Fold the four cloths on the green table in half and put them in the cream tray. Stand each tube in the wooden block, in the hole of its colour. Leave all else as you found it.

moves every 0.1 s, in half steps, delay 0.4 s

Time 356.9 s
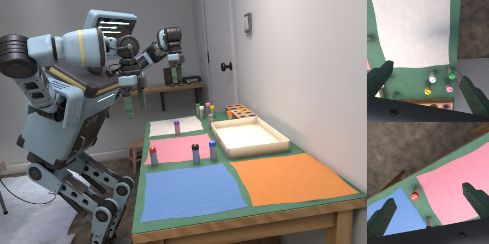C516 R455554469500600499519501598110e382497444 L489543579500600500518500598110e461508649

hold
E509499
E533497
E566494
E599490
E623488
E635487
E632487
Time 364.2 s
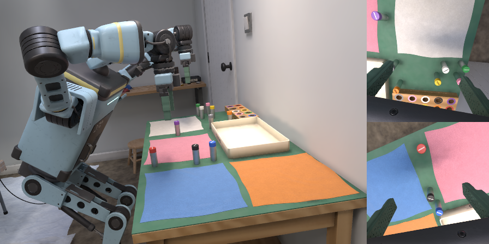C516 R486554451500600499504501600110e415497418 L502543566500600500503500600110e463508631

B516475518
B513478515
B511482512
B508488509
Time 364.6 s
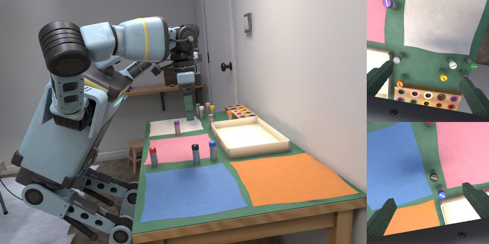C516 R500555445500600499496501600110e433497406 L509543560500600500496500600110e466508623

B504493505
hold
hold
hold
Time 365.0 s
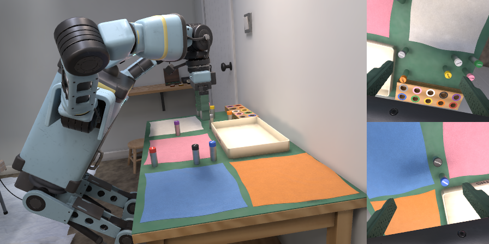C516 R510555442500600499492500600110e445497399 L513543557500600500492500600110e467508617

hold
hold
hold
hold
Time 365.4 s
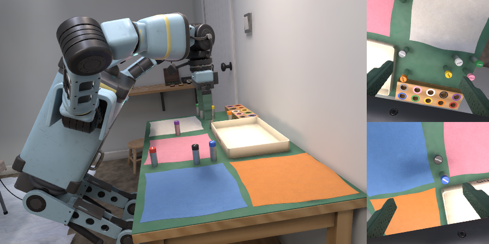C516 R510554442500600499492501600110e447497398 L513543557500600500491500600110e468508616

E501488
E501464
E500437
E500424
E500434
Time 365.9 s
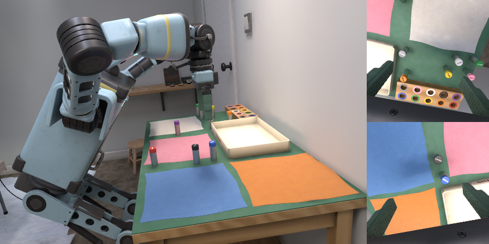C516 R511554442500600499492501600110e447497398 L513543557500600500491500600110e468508616

hold
hold
hold
hold
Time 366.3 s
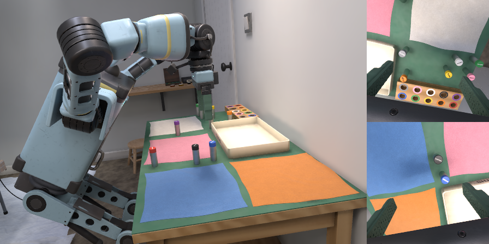C516 R511554442500600499492501600110e447497398 L513543557500600500491500600110e468508616

hold
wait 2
L494506505500492500500
L487512513500484500493
L478516520500476500500
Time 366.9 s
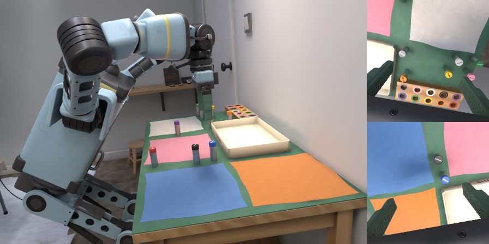C516 R511554442500600499492501600110e447497398 L513543557500600500491500600110e468508616

L474520526500468500493
L471524528500466500500
L469524529500464500495
L469524527500466500500
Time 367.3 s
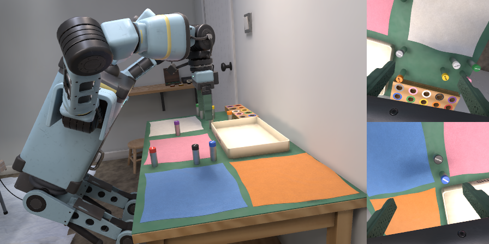C516 R511555442500600499492501600110e447497398 L511545559500600500483500599103e467509618

L469524529500466500495e473502536
L471524528500466502500
L469524527500464502495
L469524527500464500500
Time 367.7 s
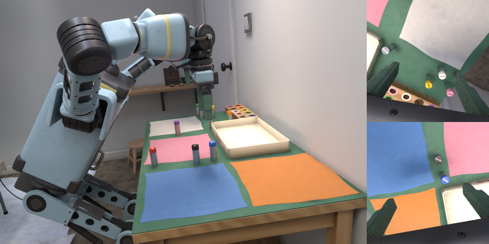C516 R511554442500600499492501600110e447497398 L505550565501600500458500591093e463510626

L471524528500466500495e477520536
L471524528500466500500e481528534
L471524530500466500495e483532533
L469524529500464502500
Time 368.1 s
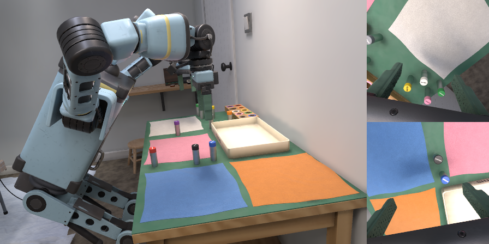C516 R511554442500600499492501600110e447497398 L499555570500600500439500579083e457511634

L469524527500464502495
L469524527500466500500
L471524528500466500495
L471524528500466500500
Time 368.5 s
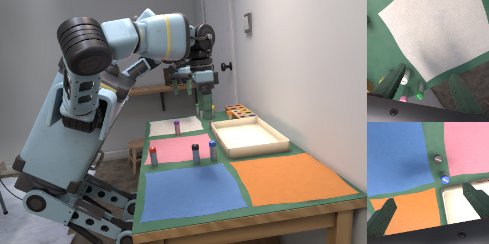C516 R511554442500600499492501600110e447497398 L492561577500600500419500558073e452517641

L471524528500466500495e473532528
L469524527500464500500
L469524527500464502495
L469524527500464500500
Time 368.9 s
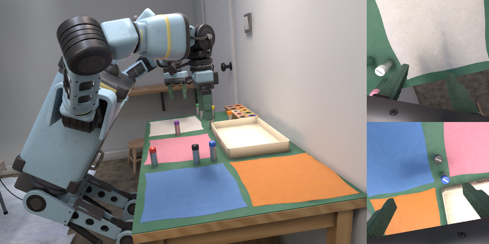C516 R511554442500600499492501600110e447497398 L486566583500600500406500535063e446520648

L471524528500466500500
L478520524500474500500
L484514517500482502500
L491506507502490502500
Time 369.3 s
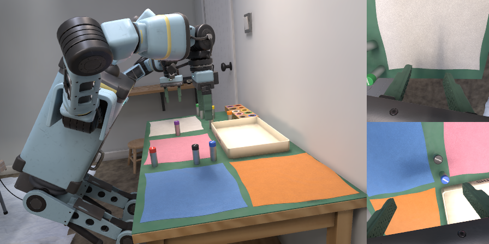C516 R511554442500600499492501600110e447497398 L480571588500600500401500512053e440526653

L496502502502496500497
hold
hold
hold
